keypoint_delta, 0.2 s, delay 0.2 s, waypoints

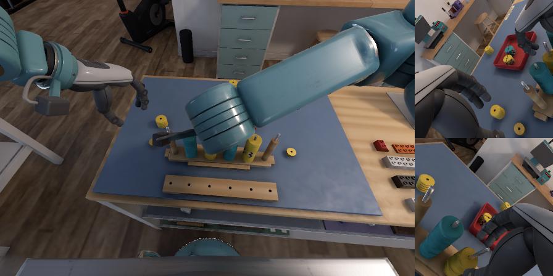R 8 354 240, 0 100 0, 8 0 100, 47, tips 15 16 124, 24 78 125, 6 77 125. L -172 279 259, -1 100 0, -54 -1 -84, 47, tips 15 -16 124, 24 -78 125, 6 -78 125. Base. Head 0 56. Camera 474, 0 83 56, 100 0 0

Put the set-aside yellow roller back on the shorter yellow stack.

R510459500500501496501501505t500500500i500500500m500499500 L510535535510501490489501510t500500500i500500500m500501500 E496500
